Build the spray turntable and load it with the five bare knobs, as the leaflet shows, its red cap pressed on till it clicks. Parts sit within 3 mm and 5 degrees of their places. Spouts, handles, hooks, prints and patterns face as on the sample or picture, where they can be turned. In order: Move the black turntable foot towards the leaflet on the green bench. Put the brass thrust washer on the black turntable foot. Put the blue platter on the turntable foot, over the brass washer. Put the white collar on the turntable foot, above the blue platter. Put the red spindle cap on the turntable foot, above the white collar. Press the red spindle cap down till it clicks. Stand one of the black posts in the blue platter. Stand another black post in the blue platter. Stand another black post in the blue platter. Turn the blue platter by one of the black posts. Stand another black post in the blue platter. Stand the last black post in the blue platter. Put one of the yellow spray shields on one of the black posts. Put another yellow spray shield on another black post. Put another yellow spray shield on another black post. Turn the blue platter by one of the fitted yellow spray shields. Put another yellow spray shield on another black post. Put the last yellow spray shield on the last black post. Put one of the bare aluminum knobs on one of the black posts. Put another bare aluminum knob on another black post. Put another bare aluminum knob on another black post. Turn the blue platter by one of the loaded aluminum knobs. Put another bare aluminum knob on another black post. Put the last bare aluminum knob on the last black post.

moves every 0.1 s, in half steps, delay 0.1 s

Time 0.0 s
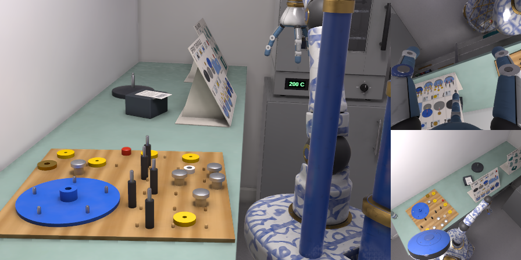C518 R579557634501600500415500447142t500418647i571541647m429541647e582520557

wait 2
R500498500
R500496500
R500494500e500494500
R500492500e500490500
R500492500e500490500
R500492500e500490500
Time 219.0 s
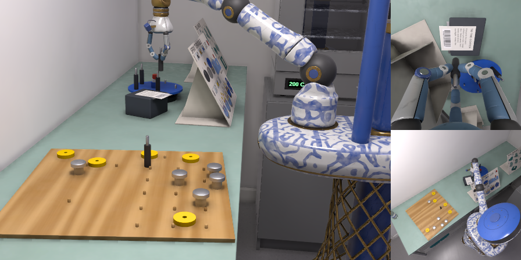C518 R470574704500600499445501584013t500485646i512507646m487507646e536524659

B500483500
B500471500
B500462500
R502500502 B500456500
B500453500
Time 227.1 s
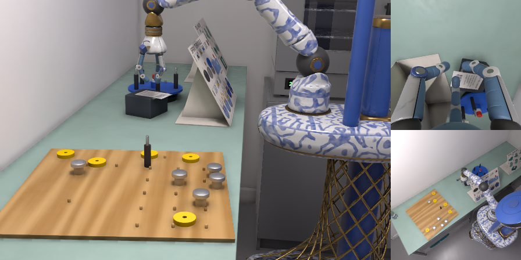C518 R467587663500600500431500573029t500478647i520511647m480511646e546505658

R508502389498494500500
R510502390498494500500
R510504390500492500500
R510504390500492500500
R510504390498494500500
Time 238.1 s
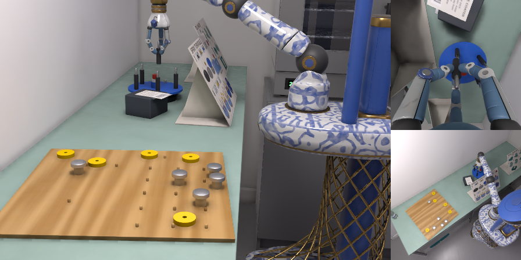C518 R466573736500600500420500560013t500487646i512507646m486508646e538524698

B500446500
B500448500
B500452500
B500458500
B500464500
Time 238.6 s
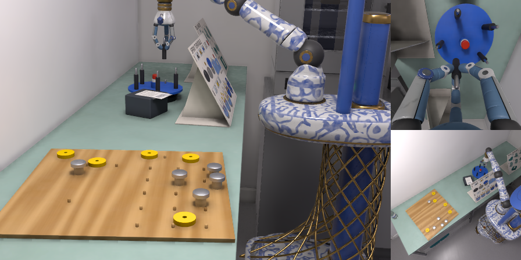C518 R470573766500600500420500560013t500487646i512508646m486508646e542524731

B501471500
B501479500
B500488500
hold
hold
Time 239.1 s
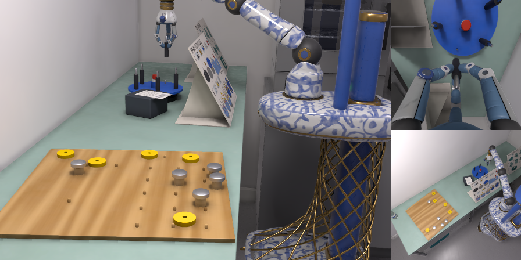C518 R471573776500600500420500560013t500487646i512508646m486508646e543524741

hold
hold
hold
hold
R498526502
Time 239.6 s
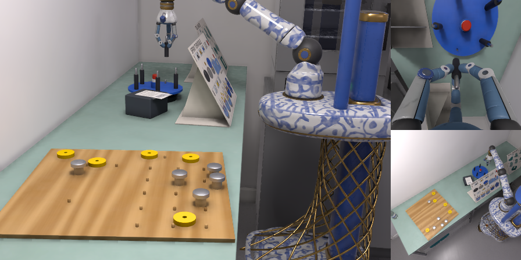C518 R471573776500600500420500560013t500487646i512508646m486508646e543524741

R495556503
R493578503
R495586503
R498570502
R500544500
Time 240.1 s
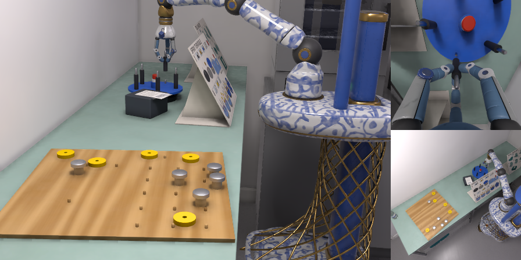C518 R470592777501600500420501560013t500487646i512508646m486508646e542525740

R500522500
R500510500
hold
Rm516491491
hold
hold
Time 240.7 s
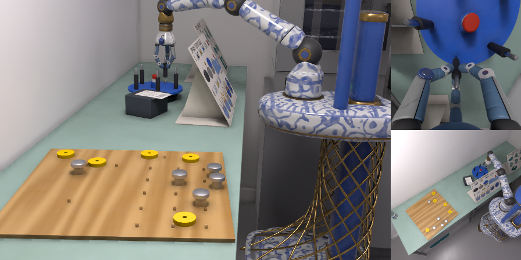C518 R470596777500600500420500560013t500487646i512508646m486508646e542525740

hold
R500504500
R498510498
R498514498
R500514500
R502516500
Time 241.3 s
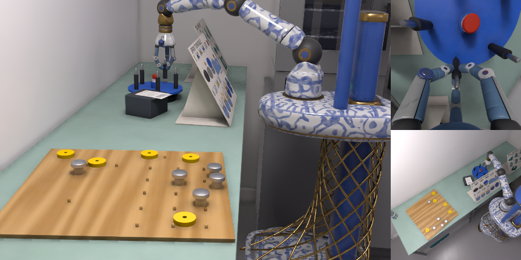C518 R470598776500600500420500560013t500487646i512508646m486508646e542526740

R500514500
R500508500
hold
R500500500
hold
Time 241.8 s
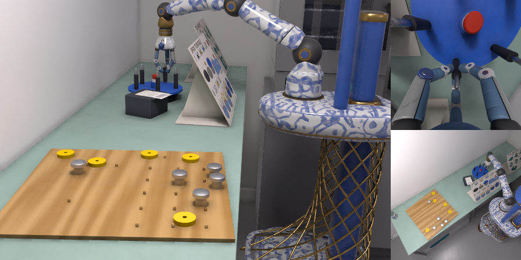C518 R470600776500600500420500560013t500487646i512508646m486508646e541526740

hold
hold
R502510500
R502518500
R500514500
hold
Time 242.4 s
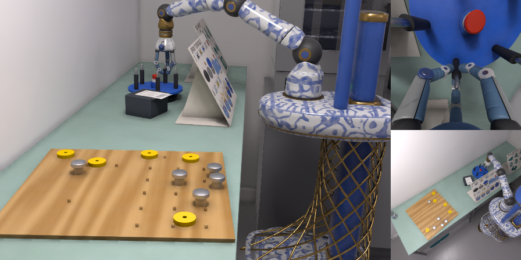C518 R470603776500600500420500560013t500487646i512508646m486508646e541526740

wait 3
Rt500506497i492496496m508495496
Rt500500501i499500500m501500500
Rt500499500i501500500m499500500
Rt500498500i501501500m499501500
Rt500498499i502501499m499501499
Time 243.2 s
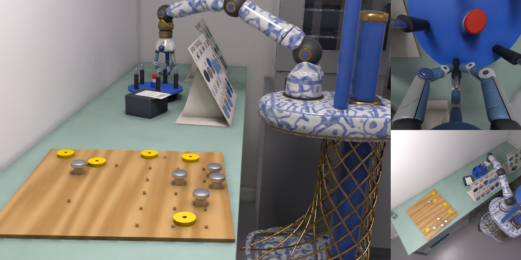C518 R470603776500600500420500560016t500486647i514508647m484509647e541526740

Rt500497500i502502500m498501500
Rt500490500i508505500m492505500
Rt500486500i512507501m488507501
Rt500482499i515508500m485509500
Rt500487500m489506500
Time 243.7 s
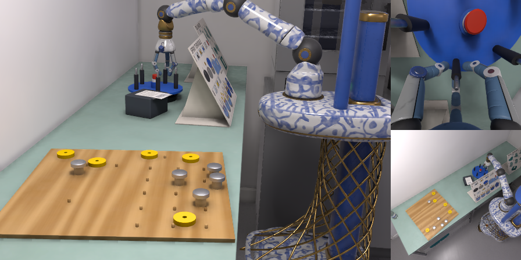C518 R470603776500600500420500560042t500471647i524515647m474515647e541527740

Rm495503500
hold
hold
hold
R500492500i501500500
R500480500
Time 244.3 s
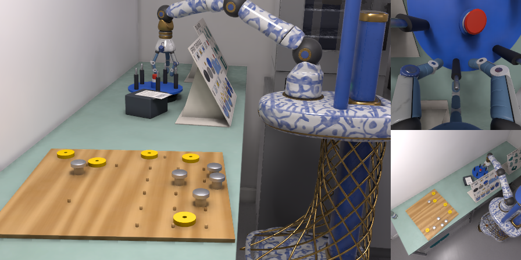C518 R470603776500600500420500560056t500464647i531518646m469518647e541527740

R502460500
R502440500
R499430484
R500432455
R498448426
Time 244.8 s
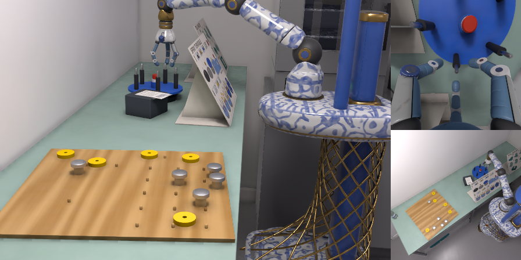C518 R470591775500600500420500560056t500464647i532518646m469518647e543523739

R496476403
R497496393
R497500391
R497500391
R497502391
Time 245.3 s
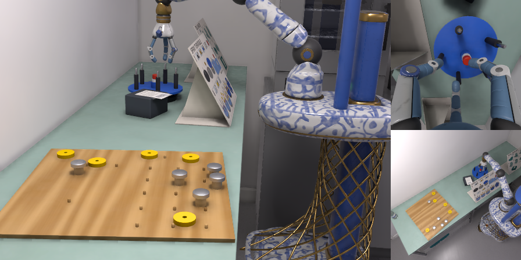C518 R469584750500600500420500560056t500464647i532518646m469518647e547513725

R497502391
R497500391
R497504391
R497512393
R496518395
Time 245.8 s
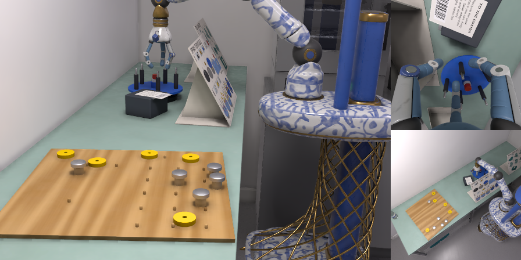C518 R469585716500600501420500560056t500464647i532518646m469518647e549509709

R497522393
R497522393
R496522395
R496522395
R497524393
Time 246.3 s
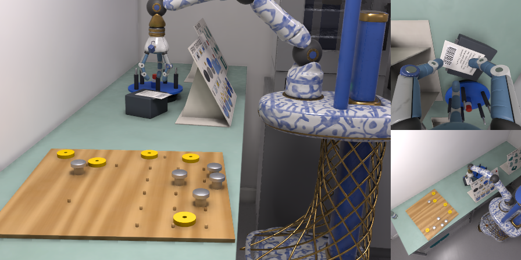C518 R468591687500600501420500560056t500464647i532518646m469518647e547513696

R497524393
R499524393
R504522395
R510522396
R516522397
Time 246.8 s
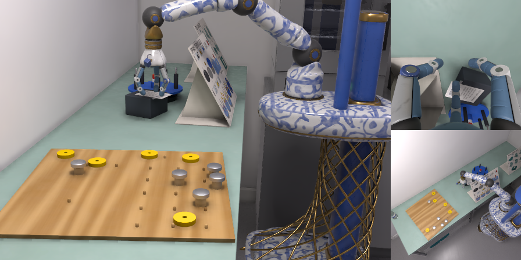C518 R468597660500600501420500560056t500464647i532518646m469518647e544521685

R522524396
R526524397
R526522401
R523518413
R519514432
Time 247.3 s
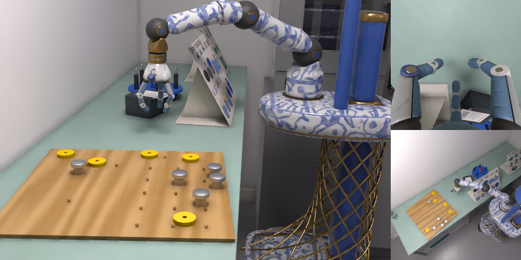C518 R474604631500600501420499560056t500464647i532518646m469518647e544532671

R511510459
R503504484
hold
hold
hold
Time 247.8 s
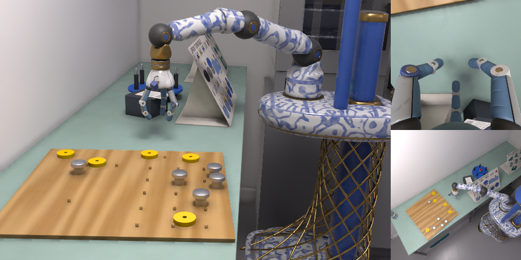C518 R477606621500600500420499560056t500464647i532518646m469518647e545538666

B500502500
B500508500
B500517500
B500526500
B500533500
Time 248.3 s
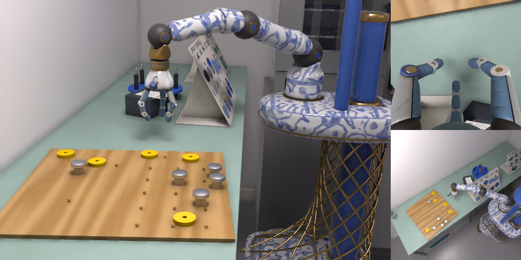C518 R476606616500600500420500560056t500464647i532518646m469518647e544538663

B500537501
B500540501
B500542500
B500542500
B500539501
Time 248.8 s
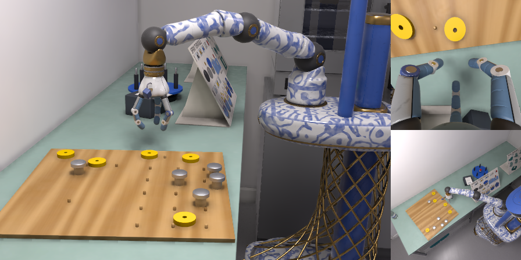C518 R474606595500600500420499560056t500464647i532518646m469518647e542538642

B500535501
B500529500
B500521500
B500512500
hold
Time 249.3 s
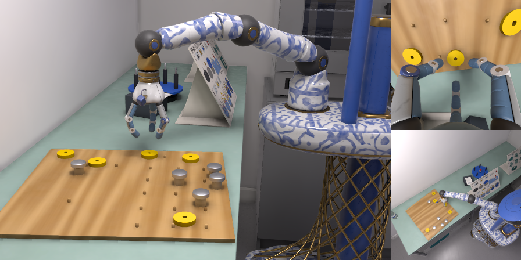C518 R472606578500600501420499560056t500464647i532518646m469518647e540538623

hold
hold
hold
R501518504500502500500
R500534508500506500500
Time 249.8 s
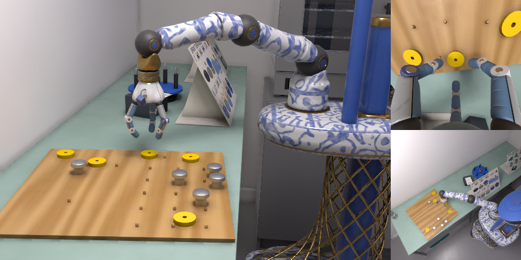C518 R472608579500600500420499561056t500464647i532518646m469518647e540538624

R501538506500506500500
R500534502500506500500
R500520500
hold
hold
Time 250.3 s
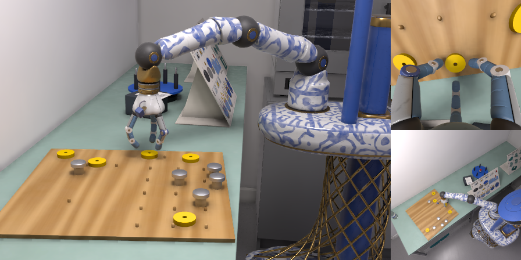C518 R472615579500600500423499564056t500464647i532518646m469518647e539539623

R500500500
hold
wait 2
R502516500
R502530500498500498500
R500530500
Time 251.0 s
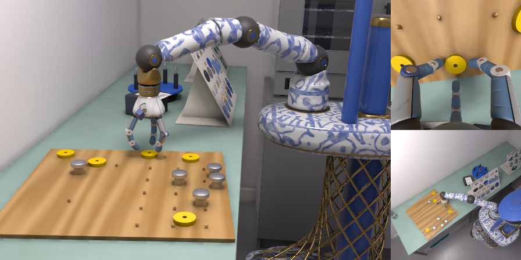C518 R472617579500600500423500564056t500464647i532518646m469518647e539539623

R500522500
R500518500
R500516500
R500510502
R500510500
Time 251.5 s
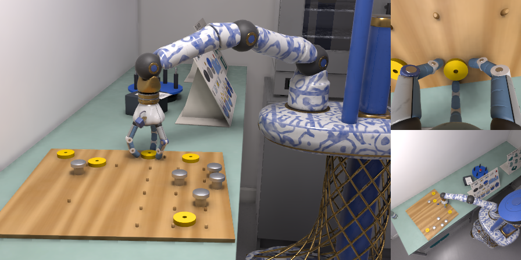C518 R472622579500600500423500564056t500464647i532518646m469518646e538542623

Rm499501501
R500510500i499501501
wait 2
R500506500t500505500i496498501m503498501
R500502500
Rt500506500i495498500m504498500
Rt500505500i495497500m505498500
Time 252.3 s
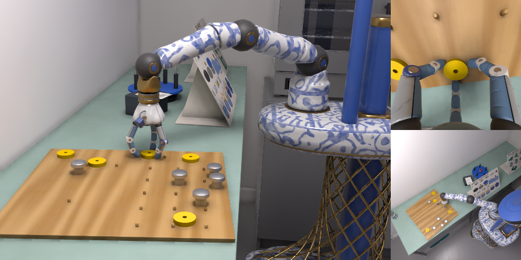C518 R472622579500600500423500564051t500468647i530517647m470517647e538541623

Rt500505500i494497500m505498500
Rt500505500i495497500m504498500
Rt500503500i495497500m505497500
Rt500503498i495497498m504498498
Rt500506497i491495496m509495497
R502498500t500508497i489494495m510494496
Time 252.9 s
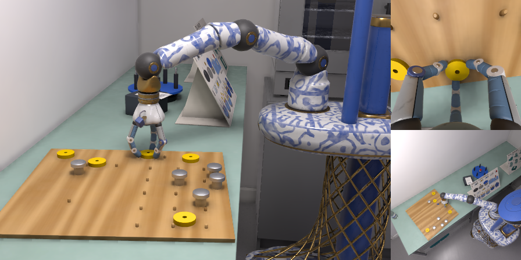C518 R472622579500600500423500564043t500473647i527515647m473515647e538541623

R502490500i490494496
R500482500m509495497
R499476506m510496497
R499462524
R498452547500502500500
